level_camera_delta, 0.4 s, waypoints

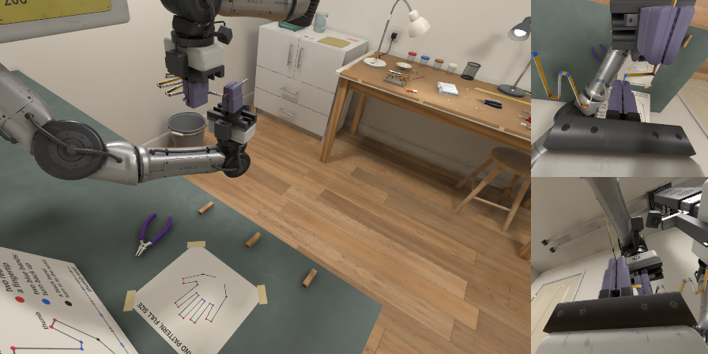R -43 262 573, 0 -100 0, -90 0 44, 1. L -107 263 525, 0 100 0, 80 0 -60, 0. Camera 632, 6 65 76, 100 -9 0

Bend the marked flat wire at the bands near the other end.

R500500500500500500499 L497500519500508500499
